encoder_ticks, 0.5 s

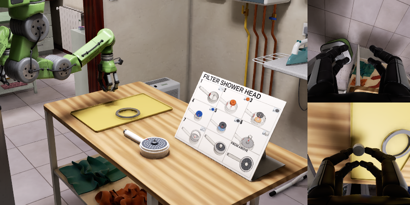R joints 14 -20 86 44 125 141 -136, 479 -297 95, 0 0 -100, -40 -92 0, 24, tips 18 -20 147, 18 20 146, -18 8 142, -18 -6 142. L joints 14 -18 63 70 116 153 -94, 454 293 61, 0 0 -100, 97 -26 0, 50, tips 18 33 147, 18 -33 147, -18 -33 147, -18 33 147. Torso joints 707. Base. Camera -1180 -1292 806, 84 38 -38, 41 -91 0
2210,1821,3025,2545,3473,3657,506,24,18,-20,147,18,20,146,-18,8,142,-18,-6,142,2213,1845,2761,2843,3365,3789,979,50,18,33,147,18,-33,147,-18,-33,147,-18,33,147,707,0,0,2048

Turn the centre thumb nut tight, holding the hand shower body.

2221,1810,3030,2552,3477,3656,498,9,18,-9,144,18,5,141,-18,7,142,-18,-5,142,2207,1827,2775,2854,3357,3796,978,50,18,33,147,18,-33,147,-18,-33,147,-18,33,147,707,-15,-16,2017
